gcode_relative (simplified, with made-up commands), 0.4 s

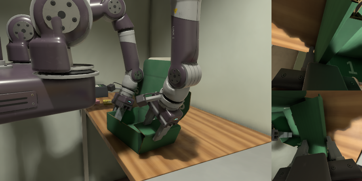R 325 -179 80, 7 54 -84, -8 -84 -54, 53. L 331 63 26, -45 5 -89, -11 -99 0, 19. Base. Camera -80 -589 323, 62 76 -20, 78 -63 1

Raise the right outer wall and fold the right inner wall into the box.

T1 G91 G1 X-0.4 Y20.0 Z-8.4 A-8.8 B4.9 C0.7 S50.1
